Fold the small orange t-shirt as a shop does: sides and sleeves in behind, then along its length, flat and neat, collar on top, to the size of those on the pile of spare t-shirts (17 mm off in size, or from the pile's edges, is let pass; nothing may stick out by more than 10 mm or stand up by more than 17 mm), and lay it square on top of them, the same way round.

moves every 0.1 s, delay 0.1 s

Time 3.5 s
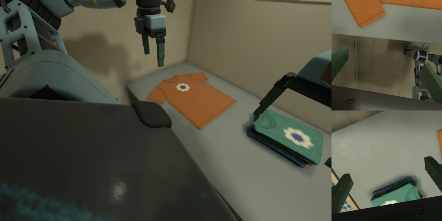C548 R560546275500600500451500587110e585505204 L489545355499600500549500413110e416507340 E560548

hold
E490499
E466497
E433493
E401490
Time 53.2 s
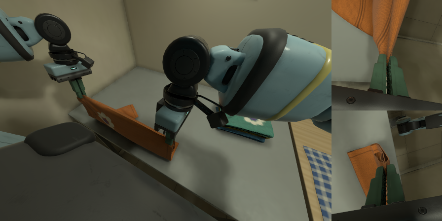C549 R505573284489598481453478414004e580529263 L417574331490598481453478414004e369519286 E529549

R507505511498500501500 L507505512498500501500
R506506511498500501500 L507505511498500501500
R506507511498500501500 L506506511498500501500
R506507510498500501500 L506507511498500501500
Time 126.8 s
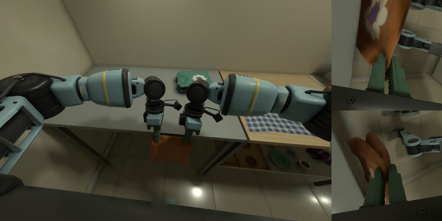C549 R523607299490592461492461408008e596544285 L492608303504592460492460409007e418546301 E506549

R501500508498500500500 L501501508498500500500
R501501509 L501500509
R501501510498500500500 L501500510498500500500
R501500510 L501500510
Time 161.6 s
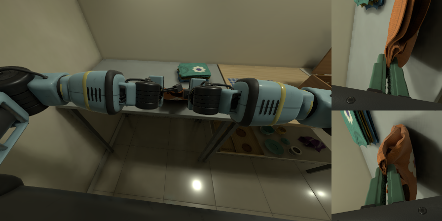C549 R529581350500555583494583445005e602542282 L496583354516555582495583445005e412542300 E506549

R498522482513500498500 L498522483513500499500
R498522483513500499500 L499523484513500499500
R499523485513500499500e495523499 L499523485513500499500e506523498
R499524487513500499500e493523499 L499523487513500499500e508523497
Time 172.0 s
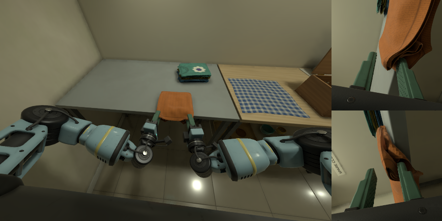C549 R530607331495508600499600492033e602569276 L492608336524508597499600492032e411569294 E506549

R499503502500501500500 L501503502
R500502502 L500502503501500500500
R500501503 L500501503
L500500501500500500500
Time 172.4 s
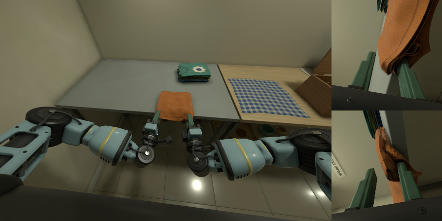C549 R530608332498507600499600493033e600571277 L492609337522507597499600493035e412570294 E506549

hold
L500500500
hold
L501500500499500500500
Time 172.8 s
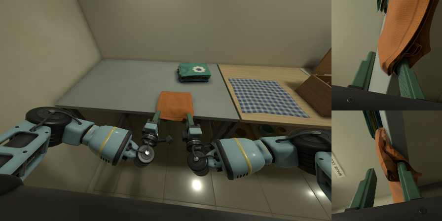C549 R530608333498507600499600493033e600571277 L492609337522507597499600493035e412570294 E506549

R500500500498500500500 L501501500497500500500
R500501501494500500503 L501501501494501501500
R499502502491499501500 L501501501491501501500e496489503
R499502502489499501500 L501501502489501501500
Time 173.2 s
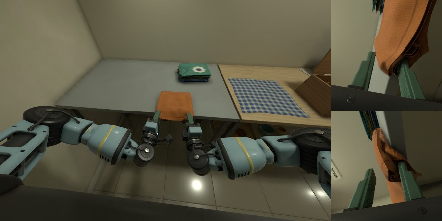C549 R530608333497513599499599487036e601570277 L492610337522513597498599487035e412569295 E506549

R499501502490499501500 L501502503490501501500
R499500503492499501500 L501502503492501500503
R499501504e501493502 L502500503
R500500504499500500503 L502499504499500500500
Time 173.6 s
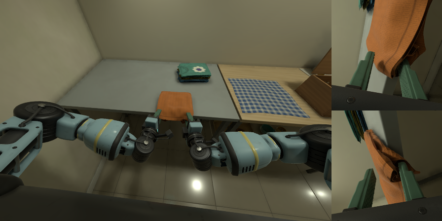C549 R529609334496526596497596474036e603567277 L493610338523526594498596474038e410565295 E506549

R500500505500500500500 L501500505
R500499505 L501499505
R500498504502500500500 L501498504502500500500
R500497503505501499500 L500497502505499500500
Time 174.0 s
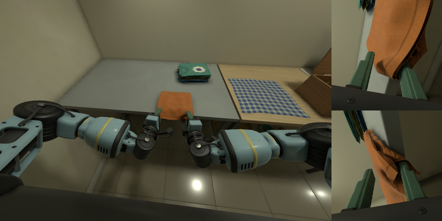C549 R529609336496526596498596473039e602565277 L493610340523526594498596473038e410565296 E506549

R500497502507502499500 L500497502507498500500
R500496502509502499500 L500496502509498500500
R500496502509501499497 L500496501509498499500
R500496501508501499500 L500496500508499499500e507503501
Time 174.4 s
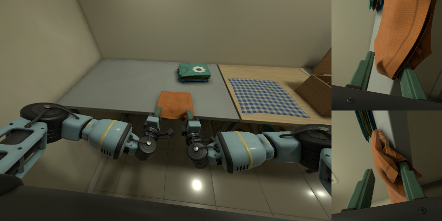C549 R529607337498517599498599483039e601568278 L494609341521517596498599483038e412567296 E506549

R500497501506501499500 L500497501506499499500
R501498501504501500500 L500497501504499500500
R500499500502501500500
L500500500501500500500
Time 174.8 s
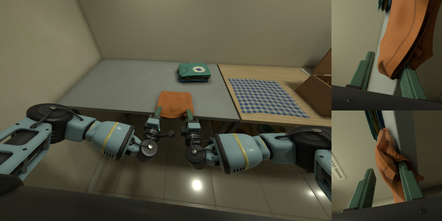C549 R529606338499508600499600492036e599570278 L494607341520508598499600492038e414568296 E506549

L500500500
hold
hold
hold
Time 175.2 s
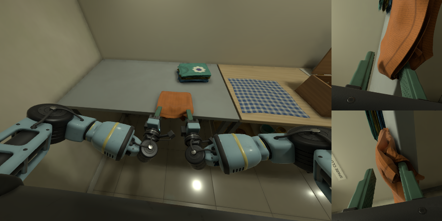C549 R529606338500507600499600493036e599570278 L494607341520507598499600493038e415568296 E506549

R500501500502500500500 L500501500502500500500
R500501499504500500504e497501501 L499501499504500500503
R501502499506500499500 L499502499506500499500
R501502499507500499506 L499503498507500499500
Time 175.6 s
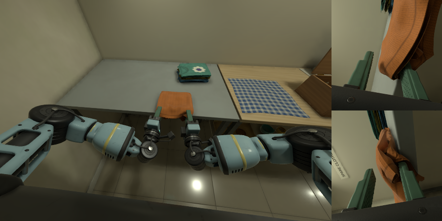C549 R529606337500503600499600497040e598570278 L493607341520503598499600497041e415569296 E506549

R501504498509500499500 L499504498509500499500
R501503498510500499500 L499503498509500499503
R501502498507500499500 L499502499507500499500
R501501499504500500500 L499501499505500500500
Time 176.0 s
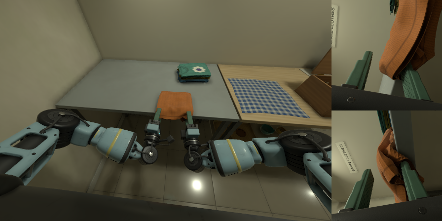C549 R530608337500490600501599510043e596574277 L493609340520491598501600509043e417573295 E506549

hold
R500500500500500500497 L501500501500500500497
R500497501498500500500 L501498502497499500500
R500495502495500500496 L500495502495500500497
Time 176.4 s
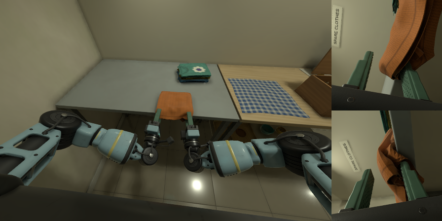C549 R530608336500488599501599512040e596575277 L493609340520488597501599512040e417574294 E506549

R500495502495500500500 L500495502495500500500
R500496502496500501500 L500496502496500501500
hold
R500500500499500500500 L500500501499500500500
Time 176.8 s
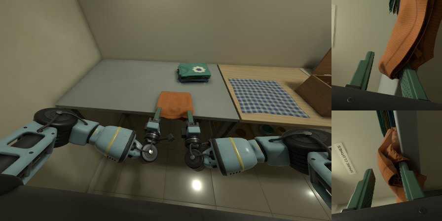C549 R530606337500494600500600506038e597573277 L493607341520494598500600506038e416572295 E506549

R500500500 L500500500
hold
hold
hold
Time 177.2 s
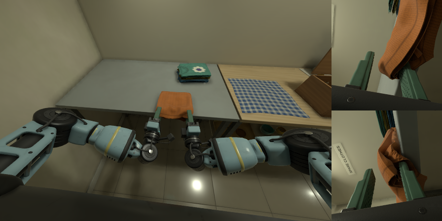C549 R530606337500495600500600505038e597572277 L493607341520495598500600505038e416572295 E506549

R500501501498500500493e500496502 L500501501499500500492
R500502502497500500486 L500502502497500500485e500496502
R500503502497500500500 L500503502496500500500e500495502
R501503502497500501490 L500503501497500501490
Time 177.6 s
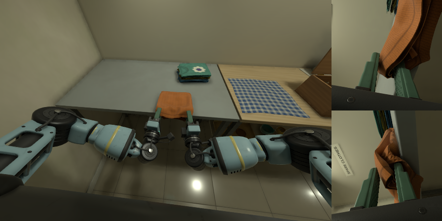C549 R530606338500498600500600502024e597571278 L493607342520498598500600502023e416571295 E506549

R501503502497500501490 L500503501497500501490
R500504501497500500495 L500504501497500500495
R500503500497500500500 L500503500497500500500
R500503500496500500495 L500504500497500500495
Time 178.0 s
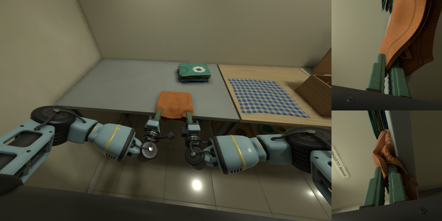C549 R530608338500503600500600497008e598571278 L493609342520503598500600497007e415570295 E506549

R500502500497500500500 L500503500497500500500
R500502500498500500500 L500502500497500500500
L500501500
hold
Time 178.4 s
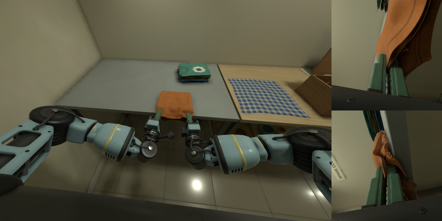C549 R530609338500507600500600493004e598571278 L493610342520507598500600493004e415570295 E506549

hold
hold
hold
R499500499 L501500499
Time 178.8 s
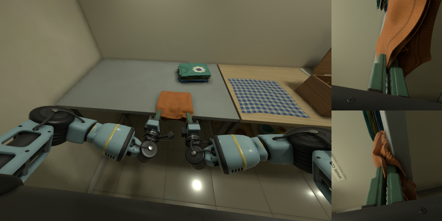C549 R530609338500507600500600493004e599571277 L493610342520507598500600493004e415570295 E506549

R498499498 L502499498
R497499497499499501500 L502498496500501500500
R496499496499498501500 L503498496
R496498496500498500500 L503498496500502500500
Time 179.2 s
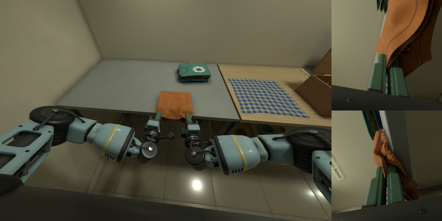C549 R529609337499508600499600492004e598571277 L494610341520507598500600493004e415570295 E506549

R496498497 L504499495
R495498497500499500500 L504499496500502500500
R494498497500498500500 L505498496500502500500
R495499497500498500500 L505498497500502500500
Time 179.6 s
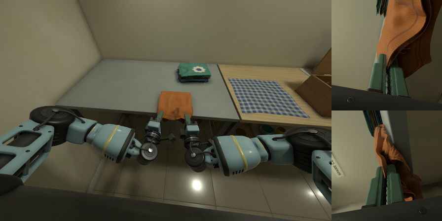C549 R527608336497507600499600493004e598571278 L496609339523507597500600493004e415570295 E506549

R495499498500498500500 L505499497500502500500
R494500499500497500500 L505500498500502500500
R494500500500497500500e498496503 L506500498500503500500
R496500501500498500500 L505500499
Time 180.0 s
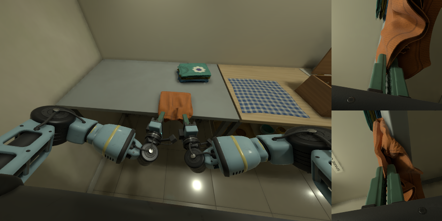C549 R525608335493507599500600493004e598571278 L498609338526507596499600493004e415570295 E506549

R497500501500498500500 L503500500500502500500e502496502
R498500500 L502500500
hold
hold
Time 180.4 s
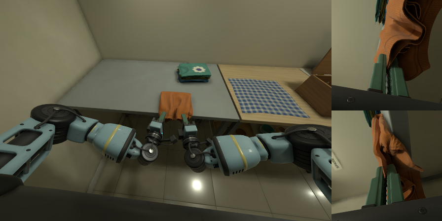C549 R523607335491507599500600493004e597569279 L499609338528507596499600493004e416569296 E506549

hold
L500499500500500500510
L500498500500500500512
L499497500
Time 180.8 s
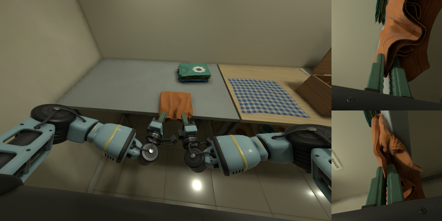C549 R523607335491507599500600493004e597569279 L499608337528507596499600493016e416569296 E506549

L499497500
L500497500
L500498500
L500498498500499500500
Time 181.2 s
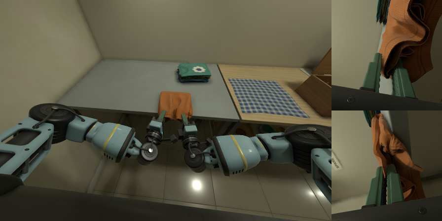C549 R523607335491507599500600493004e597569279 L499607337528507596499600493016e416568296 E506549

L500499497500498500500
L500499497500498500500
L500499497500497500500
L499499497500497500500
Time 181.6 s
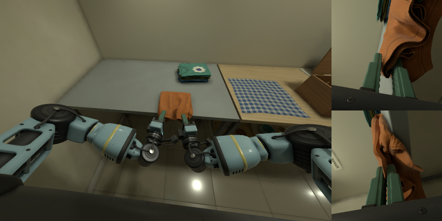C549 R523607335491507599500600493004e597569279 L499606336526507596499600493016e416569296 E506549

L499499497500498500500
L500498497500498500500
L500498498500498500500
hold
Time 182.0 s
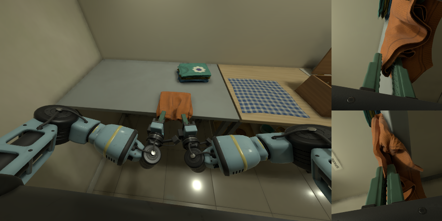C549 R523607335491507599500600493004e597569279 L499606335522507597500600493016e418570296 E506549

L499500499
hold
hold
hold
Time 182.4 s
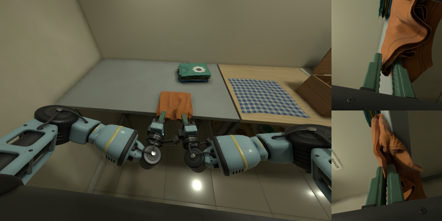C549 R523607335491507599500600493004e597569279 L499606335522507597500600493016e418570296 E506549

L500501497502500500507
L499502493504500500513
L498503490506500500500
L497503490508500499504
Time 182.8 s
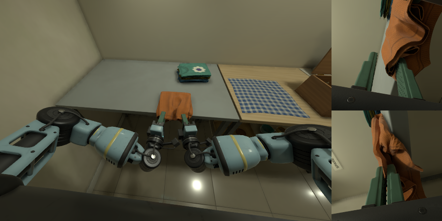C549 R523607335491507599500600493004e597569279 L498606333522504597500600496029e418571296 E506549

L496505490510500499500
L494506490511500499506e498520490
L492506493511500499500e493523486
L490507496511499499505e492521486
